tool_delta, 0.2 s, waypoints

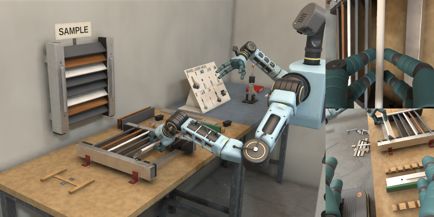R 344 372 1823, -53 48 -70, -74 13 66, 112, tips 19 -66 131, 19 66 131, -19 66 131, -19 -66 131. L -16 587 1425, -34 66 67, 59 70 -39, 4, tips 19 10 130, 19 -10 130, -19 -10 131, -19 10 131. Base. Camera 694, 0 29 96, 100 -1 0

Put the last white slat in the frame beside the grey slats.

R500500500500500500500 L493500514500504500496t500483491i500527483m500530482r500470481 B500500500
